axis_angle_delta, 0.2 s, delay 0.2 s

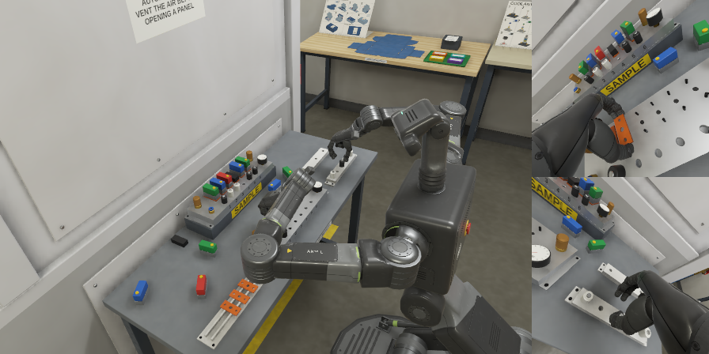R 432 -344 87, 0 1 -100, 100 0 0, 32, tips 14 23 125, 24 70 125, 6 70 125, -10 40 66, -21 39 60. L 491 57 59, 0 -1 -100, -100 -1 0, 54, tips 15 -12 124, 24 -80 125, 6 -81 125, -10 -43 56, -22 -42 50. Base. Camera -56 893 970, 46 -66 -60, -84 -53 -6

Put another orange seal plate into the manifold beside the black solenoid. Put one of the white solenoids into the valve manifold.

right position: 0.0 -9.8 -0.6; rotation: -0.65 0.70 0.29 0.5; gripper: 3.2; thumb: 0.0 0.0 0.0; index: 0.0 0.0 0.0; middle: 0.0 0.0 0.0; ring: 0.0 0.0 -0.1; little: 0.0 0.0 0.0
left position: 0.0 0.0 0.0; rotation: -0.98 0.19 0.06 0.1; gripper: 3.8; thumb: 0.1 -1.3 -0.2; index: -0.1 0.7 -0.1; middle: 0.0 0.6 -0.1; ring: 0.0 0.0 0.0; little: 0.1 0.1 0.1
base: 0.0 0.0 0.0
